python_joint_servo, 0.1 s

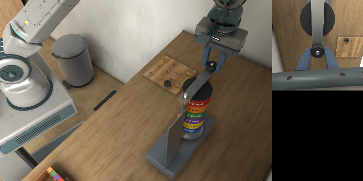R joints 17 46 -58 64 37 87 96, 484 -427 312, -1 0 -100, -31 95 0, 29. Torso joints 522. Base. Camera 58 -698 822, 33 51 -79, 80 -60 -5
arm.servo_j([0.295, 0.801, -1.004, 1.125, 0.645, 1.527, 1.668])
arm.gripper.move(0.029)
torso.move(0.522)
base.move(0.000, 0.000, 0.000)

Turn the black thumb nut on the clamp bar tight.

arm.servo_j([0.267, 0.834, -1.086, 1.129, 0.710, 1.547, 2.122])
arm.gripper.move(0.018)
